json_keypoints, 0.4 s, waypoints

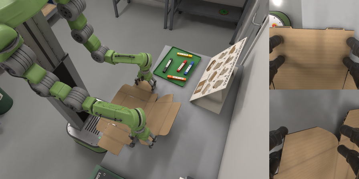R 636 -173 912, 11 0 -99, -99 1 -11, 79, tips 18 -48 147, 18 47 147, -18 48 147, -18 -50 147. L 470 217 817, 0 0 -100, 100 -2 0, 100, tips 18 57 147, 18 -58 146, -18 -58 146, -18 58 146. Base. Camera 816 -459 1900, -31 47 -83, 90 44 -9
{"right": {"points": [623.2, -173.1, 1031.2, 685.1, -173.9, 917.1, 586.6, -172.7, 906.6], "thumb": [18.4, -47.7, 146.8], "index": [18.4, 47.4, 146.6], "middle": [-18.4, 47.6, 146.7], "ring": [-18.4, -49.9, 146.5]}, "left": {"points": [469.6, 217.5, 936.7, 529.6, 216.3, 816.8, 409.9, 218.5, 816.6], "thumb": [18.4, 57.5, 146.9], "index": [18.4, -58.2, 146.4], "middle": [-18.4, -57.8, 146.4], "ring": [-18.4, 58.1, 146.5]}, "base": [0.0, 0.0, 0.000]}

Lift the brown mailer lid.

{"right": {"points": [538.3, -169.7, 1084.2, 598.4, -170.4, 969.1, 499.6, -169.8, 960.3], "thumb": [18.4, -47.8, 146.8], "index": [18.4, 47.6, 146.7], "middle": [-18.4, 47.7, 146.7], "ring": [-18.4, -41.4, 146.8]}, "left": {"points": [467.0, 217.3, 925.3, 519.7, 216.9, 805.5, 415.3, 217.3, 805.1], "thumb": [18.4, 56.7, 146.9], "index": [18.4, -48.8, 148.2], "middle": [-18.4, -51.3, 147.6], "ring": [-18.4, 58.1, 147.5]}, "base": [0.0, 0.1, 0.000]}
